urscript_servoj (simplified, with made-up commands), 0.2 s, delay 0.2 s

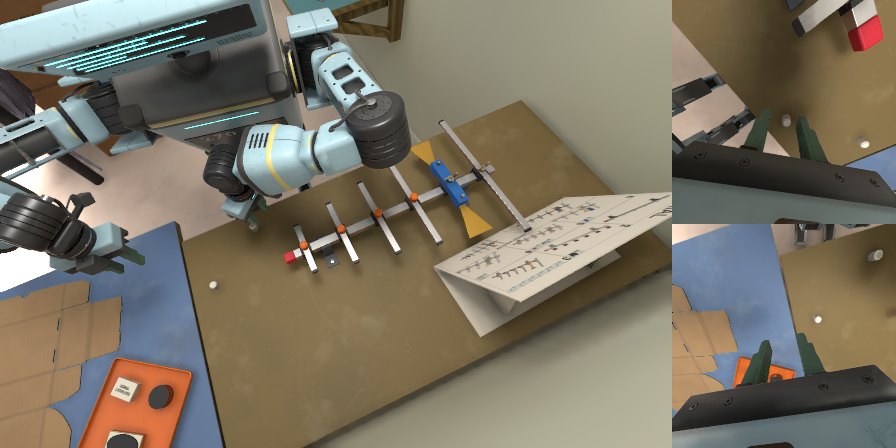R joints 143 55 -95 117 -72 96 52, 438 -248 204, 0 0 -100, -19 98 0, 36. L joints 138 14 -102 124 -80 75 162, 330 13 98, 0 1 -100, 82 -57 0, 36. Torso joints 360. Base. Camera 723 198 779, -42 0 -91, 20 98 -9
right: servoj([2.4928, 0.9548, -1.6565, 2.0468, -1.2646, 1.6725, 0.9081])
right: rq_move(172)
left: servoj([2.4011, 0.2474, -1.7746, 2.1691, -1.3952, 1.3111, 2.8286])
left: rq_move(172)
set_torso([0.360])
set_base([0.000, 0.000, 0.0000])

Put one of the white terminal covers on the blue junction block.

right: servoj([2.5106, 1.1486, -1.6870, 2.0269, -1.3087, 1.7297, 0.7767])
left: servoj([2.3407, 0.0923, -1.8065, 2.0925, -1.4659, 1.2731, 2.8595])
set_base([0.000, 0.000, -0.0003])
